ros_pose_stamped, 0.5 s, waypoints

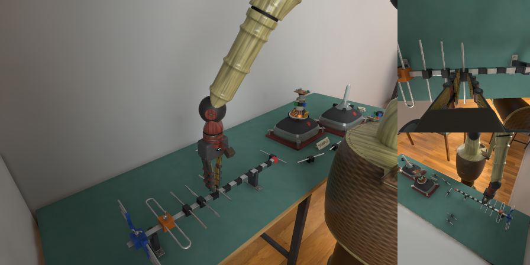R 404 415 887, 0 1 -100, 7 -100 -1, 19. Base. Camera -126 794 1432, 75 -47 -47, -55 -83 -5
pose: {position: {x: 0.4036, y: 0.4146, z: 0.8874}, orientation: {x: -0.999, y: -0.034, z: -0.001, w: 0.003}}
gripper: {position: 0.0188}
base: {forward: 0.0000, left: 0.0000, turn_left: 0.000}

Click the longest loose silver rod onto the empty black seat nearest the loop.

pose: {position: {x: 0.4035, y: 0.4128, z: 0.8773}, orientation: {x: -0.999, y: -0.034, z: -0.001, w: 0.003}}
gripper: {position: 0.0100}
